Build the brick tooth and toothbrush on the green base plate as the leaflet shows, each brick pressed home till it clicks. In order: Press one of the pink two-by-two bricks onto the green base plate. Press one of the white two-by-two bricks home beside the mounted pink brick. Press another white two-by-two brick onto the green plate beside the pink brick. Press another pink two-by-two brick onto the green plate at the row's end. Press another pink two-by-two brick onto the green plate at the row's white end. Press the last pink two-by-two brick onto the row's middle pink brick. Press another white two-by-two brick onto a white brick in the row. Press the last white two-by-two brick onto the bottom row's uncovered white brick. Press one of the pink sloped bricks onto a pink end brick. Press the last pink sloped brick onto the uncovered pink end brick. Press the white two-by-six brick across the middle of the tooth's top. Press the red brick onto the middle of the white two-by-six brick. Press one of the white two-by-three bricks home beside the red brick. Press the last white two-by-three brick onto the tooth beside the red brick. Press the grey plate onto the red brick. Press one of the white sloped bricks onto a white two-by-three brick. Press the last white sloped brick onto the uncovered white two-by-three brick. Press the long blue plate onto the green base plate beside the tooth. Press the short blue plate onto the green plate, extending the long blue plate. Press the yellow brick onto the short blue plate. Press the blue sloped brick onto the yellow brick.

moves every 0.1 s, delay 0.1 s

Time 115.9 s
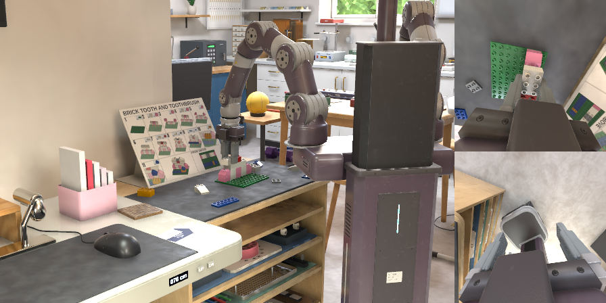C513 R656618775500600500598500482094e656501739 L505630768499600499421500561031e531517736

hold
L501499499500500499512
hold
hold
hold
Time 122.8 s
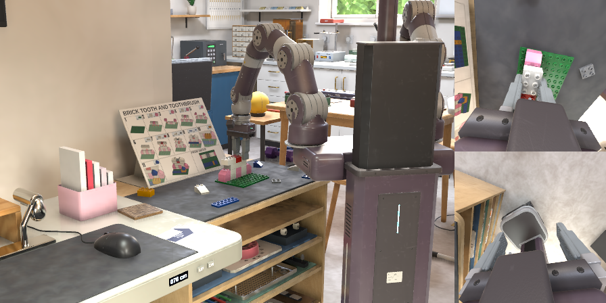C513 R657618775500600500598500482094e656501739 L515630781500600499579500438031e536519743

L500508499
L500504499
L500501499
L500500499
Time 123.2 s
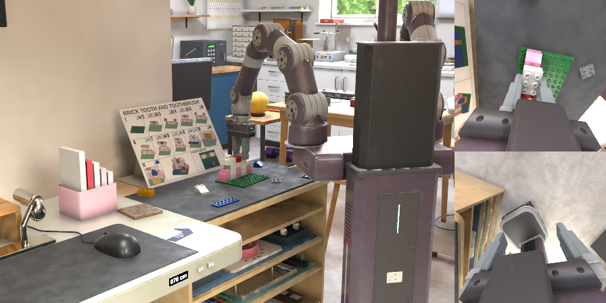C513 R656618775500600500598500482094e656501739 L515630781500600499579500438031e536519743

hold
hold
L500500499500500500513
hold
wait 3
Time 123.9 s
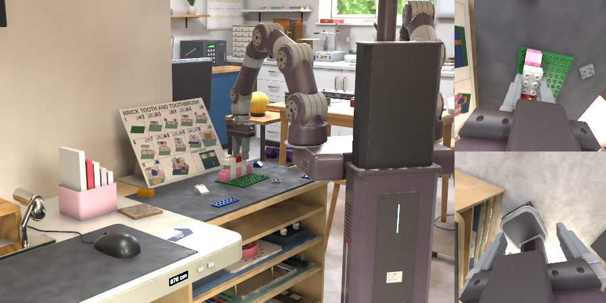C513 R656618775500600500598500482094e656501738 L515630781500600499579499438031e536518743

hold
hold
hold
L501495499
L501489499
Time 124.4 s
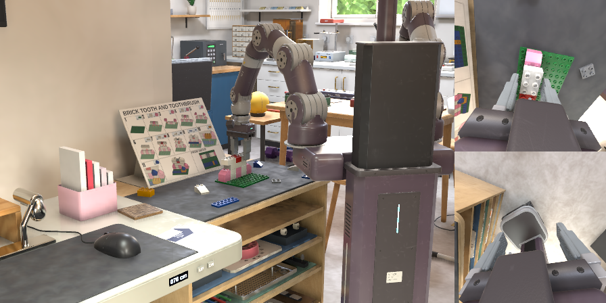C513 R656618775500600500598500482094e656501738 L515630781500600499579499438044e536518743

L503481498500498500500
L509474494500494500500
L518477488500489500500
L529489482500483500500
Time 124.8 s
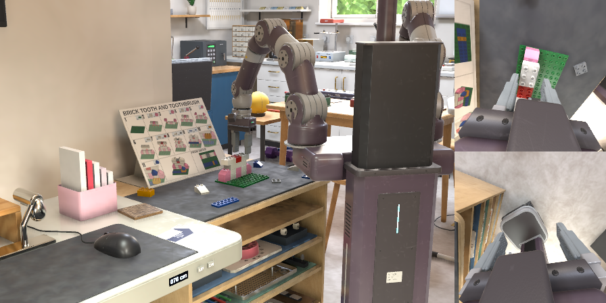C513 R656618775500600500598500482094e656501738 L518621779500600500582500443044e541511737

L537504477500477500505
L541517475500474499500
L542527474501474499500
L540534475501476499500
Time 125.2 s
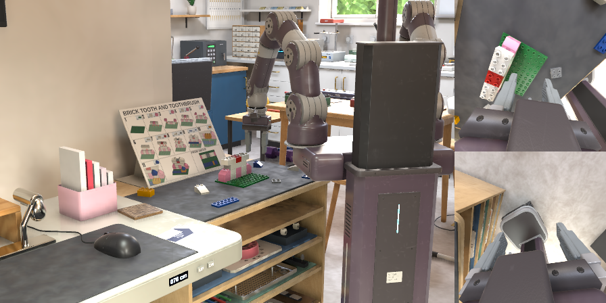C513 R656618775500600500598500482094e656501739 L533625769500600500597500474049e548510734

L533531479500480499500
L523522485500486499500
L513512492500492499500
L506505496
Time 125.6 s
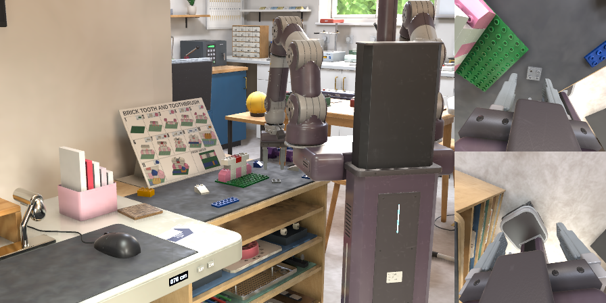C513 R656618775500600500598500482094e656501739 L545636762499600500600501499049e551513737

hold
hold
hold
L500505500
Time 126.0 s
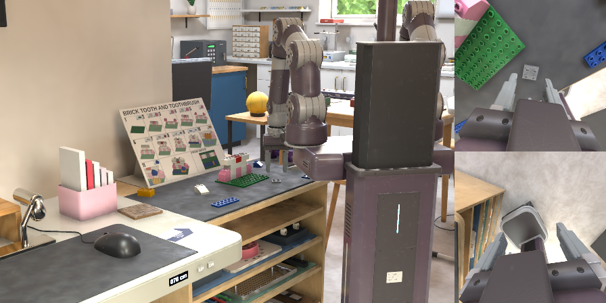C513 R656618775500600500598500482094e656501739 L546637761500600500600500501049e552514738

L500511501501499500500
L500517500
L500519500
L500514499
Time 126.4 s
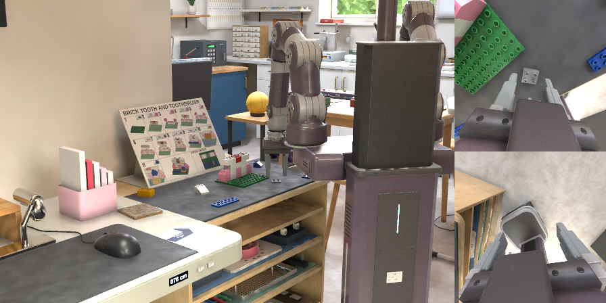C513 R656618775500600500598500482094e656501738 L546642762500600500600500502049e551518741

L500507499
L500502500
L500501499500500500472
hold
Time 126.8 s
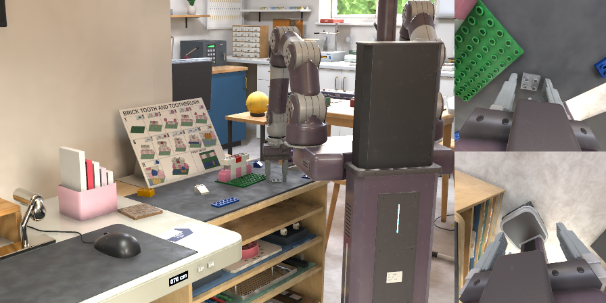C513 R656618775500600500598500482094e656501738 L546646762500600500600500502049e550521744

hold
hold
L500498499500500500490
L500492499500501500500
L498483500500502500500
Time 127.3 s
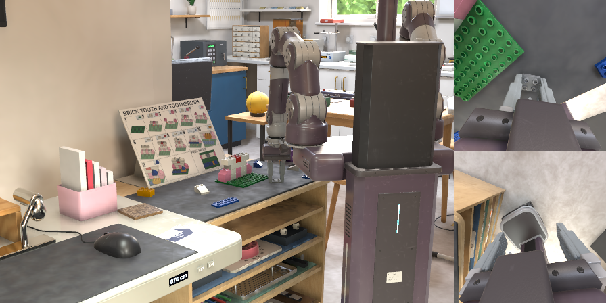C513 R656618775500600500598500482094e656501739 L546646762500600500600500502031e550520743

L487469504500507500500
L474458508500514500500
L457453513499522501500
L445456517499529501500
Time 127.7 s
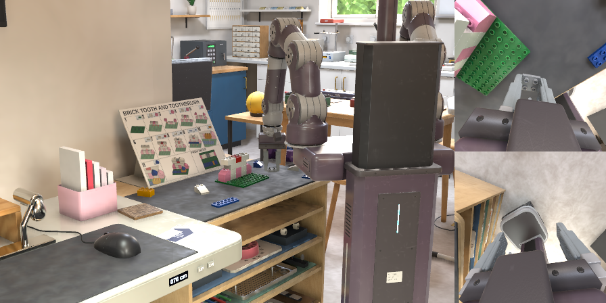C513 R656618775500600500598500482094e656501739 L538631764501600501599499487031e547510734

L441469518499531501500
L444483518499530501500
L458497513499523501500
L473506508500514502500
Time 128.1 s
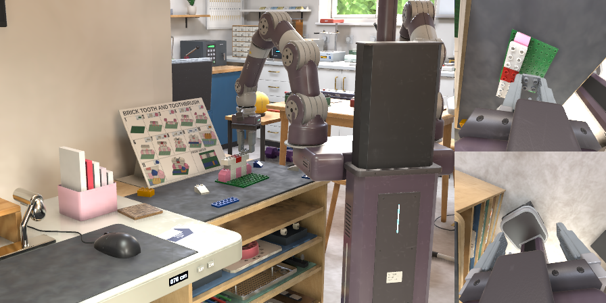C513 R656618775500600500598500482094e656501738 L517620772502600500586498449031e540510733

L487506503501507502500
hold
hold
hold
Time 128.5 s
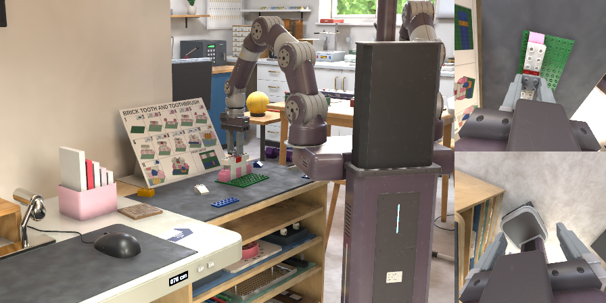C513 R656618775500600500598500482094e656501738 L510622774500600500579500438031e536513735

L500502500
L501504500
L501504500
L501503499
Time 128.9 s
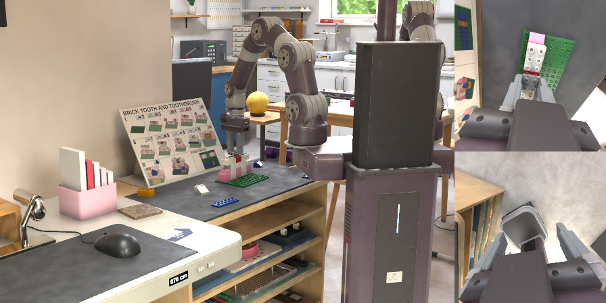C513 R656618775500600500598500482094e656501739 L510623774500600500579500438031e535513736

L501502499
L500502499
L500505499
L500507499
